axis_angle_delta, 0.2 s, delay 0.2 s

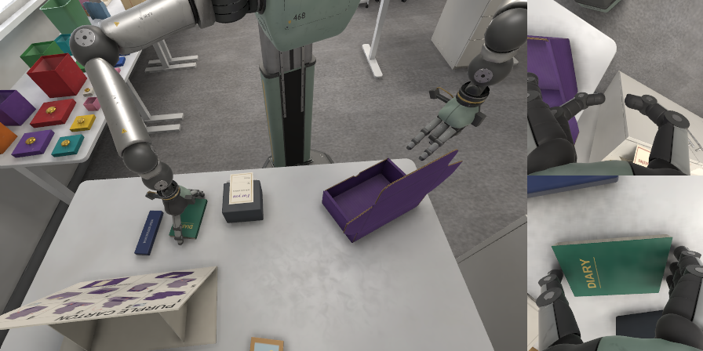R 366 -559 811, 1 0 -100, -89 46 -1, 126, tips 0 -87 138, 23 86 139, 0 86 139, -23 86 139. L 504 232 947, 0 0 -100, -11 99 0, 26, tips 0 22 129, 23 -102 129, 0 -21 130, -23 -102 129. Base. Camera 844 -374 1566, -57 11 -81, 33 94 -11

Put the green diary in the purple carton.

right position: 0.0 0.0 -0.4; rotation: -0.24 -0.93 -0.28 0.1; thumb: 0.0 0.6 0.4; index: 0.0 -0.4 0.3; middle: 0.0 -0.4 0.3; ring: 0.0 -0.5 0.3
left rotation: -1.00 0.00 0.02 0.1; gripper: 2.7; thumb: 0.0 0.0 0.1; index: 0.0 0.0 0.1; middle: 0.0 0.0 0.0; ring: 0.0 0.0 0.0
base: 0.0 0.0 0.0
